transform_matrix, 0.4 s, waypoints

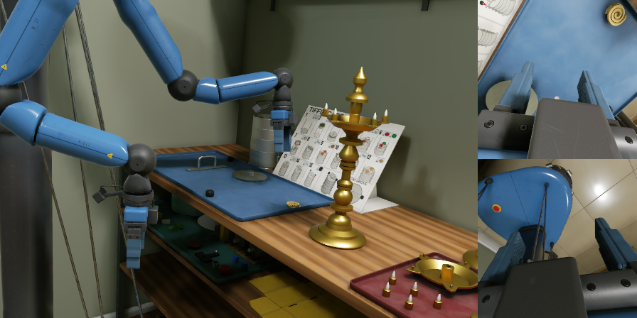R 190 -216 815, 0 0 -100, 0 -100 0, 94. L 610 229 987, 8 -19 -98, -54 -83 12, 60. Base. Camera 281 -1242 1308, 12 96 -24, 99 -11 8
right matrix: 1.000 0.000 -0.003 0.190 0.000 -1.000 -0.005 -0.216 -0.003 0.005 -1.000 0.815; gripper: 0.094
left matrix: 0.839 -0.538 0.082 0.610 -0.516 -0.834 -0.194 0.229 0.173 0.120 -0.978 0.987; gripper: 0.060
base: 0.000 0.000 0.000

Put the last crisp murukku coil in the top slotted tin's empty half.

right matrix: 1.000 0.000 -0.003 0.190 0.000 -1.000 -0.004 -0.216 -0.003 0.004 -1.000 0.815
left matrix: 0.480 -0.865 0.150 0.619 -0.825 -0.502 -0.260 0.086 0.300 0.001 -0.954 0.917
